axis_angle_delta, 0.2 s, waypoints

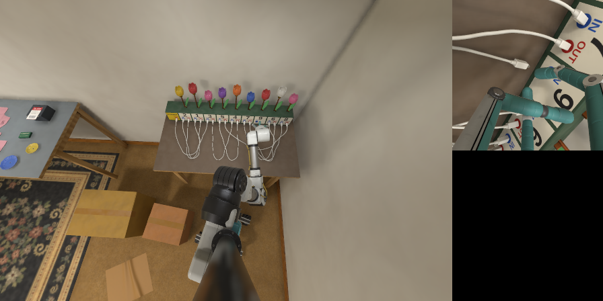R -41 -775 908, 12 -63 -76, 15 -75 65, 47, tips 0 54 154, 15 9 200, -16 9 199. Base. Head -72 66. Camera -11 -66 1991, 13 -38 -91, -95 -31 0

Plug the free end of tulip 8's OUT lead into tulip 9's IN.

position: -0.1 0.0 -3.5; rotation: 0.87 -0.49 -0.02 0.7; thumb: 0.0 0.0 0.0; index: 0.0 0.0 0.0; middle: 0.0 0.0 0.0
base: 0.0 0.0 0.0
